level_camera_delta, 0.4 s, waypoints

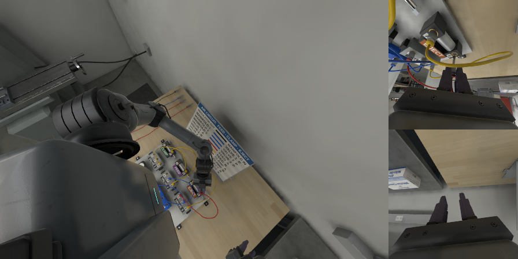R 233 749 -260, 63 73 26, -53 16 83, 31. L 40 862 -36, -2 79 -62, 100 -3 -8, 13. Base. Head 68 69. Camera 964, 0 93 36, 100 0 0

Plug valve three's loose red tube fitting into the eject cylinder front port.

R500500500 L500511500500500500487 B500500500 E500500
